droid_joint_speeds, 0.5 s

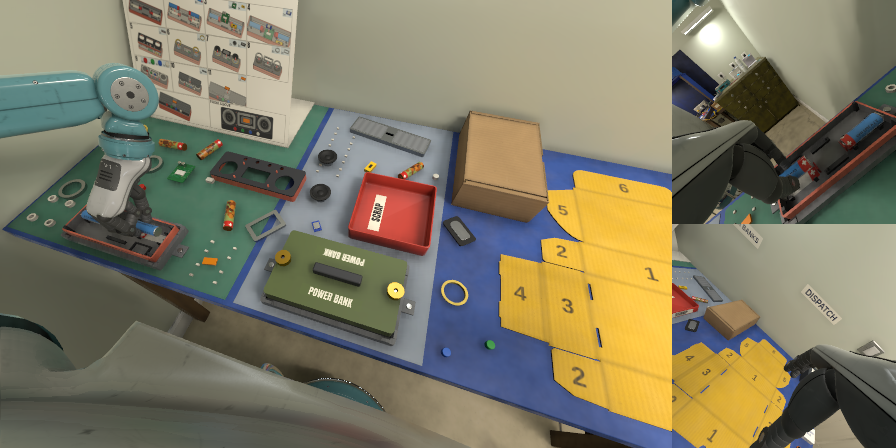R joints -7 75 76 125 95 -112 22, 314 -453 313, 0 0 -100, 100 0 0, 96, tips 15 -12 123, 21 106 124, 4 106 125. L joints 96 79 -100 111 102 -109 -144, 306 435 54, 0 7 -100, 100 1 0, 4, tips 15 -35 124, 15 -61 125, 7 -45 63. Torso joints 251. Base. Head 18 57. Camera 158 22 470, 52 17 -84, 31 -95 0

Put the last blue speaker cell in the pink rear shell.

[0.00, 0.00, 0.00, 0.00, 0.00, 0.00, 0.00, 0.00, 0.000, 0.000, 0.000, 0.000, 0.000, 0.000, 0.000, 0.000, 0.000, -0.02, 0.00, -0.01, -0.01, -0.01, 0.03, -0.01, 1.00, 0.000, 0.000, 0.000, 0.000, 0.000, 0.000, 0.000, 0.000, 0.000, 0.000, 0.000, 0.000, 0.000, 0.00, 0.00]
